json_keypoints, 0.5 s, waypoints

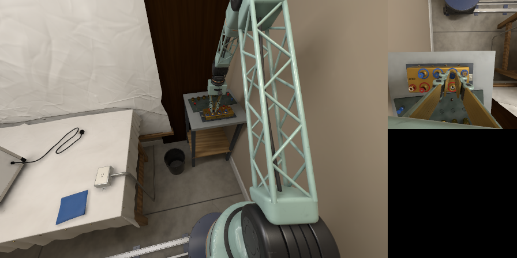R 846 -132 103, 1 0 -100, 16 99 0, 18. Camera 55 194 859, 63 -13 -77, -20 -98 0
{"arm": {"points": [845.5, -132.5, 223.2, 843.4, -150.8, 103.1, 849.4, -113.3, 103.3]}}

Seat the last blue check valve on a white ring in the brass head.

{"arm": {"points": [846.8, -131.2, 211.5, 844.8, -147.4, 91.4, 850.0, -114.8, 91.5]}}
